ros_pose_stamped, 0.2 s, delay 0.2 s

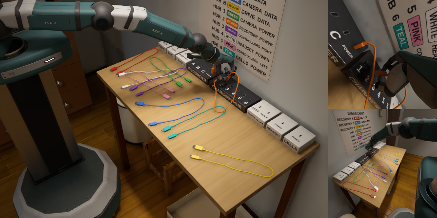R 428 716 59, 41 3 -91, -2 100 3, 2, tips 18 33 106, 18 61 108, 6 41 64. Base. Camera 1170 -73 897, -62 39 -68, 57 82 -5
pose: {position: {x: 0.4282, y: 0.7159, z: 0.0589}, orientation: {x: -0.006, y: 0.978, z: 0.015, w: 0.209}}
gripper: {position: 0.0025}
thumb: {thumb_x: 0.0178, thumb_y: 0.0331, thumb_z: 0.1058}
index: {index_x: 0.0185, index_y: 0.0605, index_z: 0.1084}
middle: {middle_x: 0.0057, middle_y: 0.0406, middle_z: 0.0639}
base: {forward: 0.0000, left: 0.0000, turn_left: 0.000}

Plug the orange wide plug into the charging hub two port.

pose: {position: {x: 0.4282, y: 0.7171, z: 0.0498}, orientation: {x: 0.038, y: 0.981, z: 0.043, w: 0.188}}
gripper: {position: 0.0000}
thumb: {thumb_x: 0.0181, thumb_y: 0.0377, thumb_z: 0.1040}
index: {index_x: 0.0192, index_y: 0.0548, index_z: 0.1056}
middle: {middle_x: 0.0055, middle_y: 0.0409, middle_z: 0.0635}
base: {forward: 0.0001, left: 0.0000, turn_left: 0.000}
